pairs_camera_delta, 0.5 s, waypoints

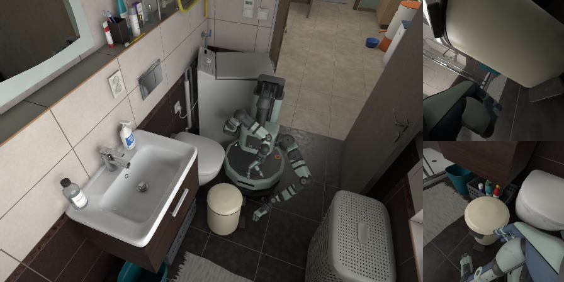R 289 235 1665, 25 95 17, -87 15 47, 81, tips 13 -10 103, 18 88 105, 3 89 106, -11 90 103. L 319 585 1871, -28 86 42, 80 -3 59, 0, tips 18 -37 67, 15 -41 104, 5 -37 62, -8 -34 56. Camera 1901, 1 -69 -72

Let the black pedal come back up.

done
